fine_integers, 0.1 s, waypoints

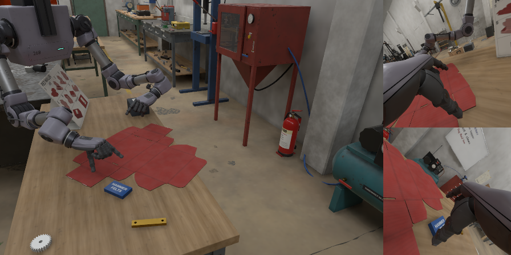R 651 -214 869, 47 7 -88, 68 61 41, 71, tips 15 -12 123, 26 104 125, 5 44 74, -11 40 66, -27 38 60. L 440 178 870, -24 -40 -88, -4 91 -41, 71, tips 15 12 123, 26 -104 125, 5 -44 74, -11 -40 67, -27 -38 59. Base. Camera 1357 -759 1447, -46 76 -45, 85 53 1
65068,-21362,86876,11757,24419,3892,7092,1499,-1189,12311,2580,10434,12482,500,4373,7431,-1129,4002,6622,-2705,3769,5983,44038,17843,87041,-236,-28305,6082,7147,1526,1225,12301,2581,-10441,12469,500,-4402,7430,-1127,-3984,6662,-2709,-3783,5925,0,0,0

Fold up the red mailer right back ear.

64943,-21519,86794,11654,24486,3898,7060,1510,-1207,12321,2615,10451,12480,500,4381,7414,-1119,4003,6607,-2680,3776,5971,43905,17693,86971,-130,-28356,6109,7157,1552,1205,12330,2617,-10458,12463,500,-4401,7419,-1138,-3990,6684,-2715,-3755,5996,-452,-557,-40
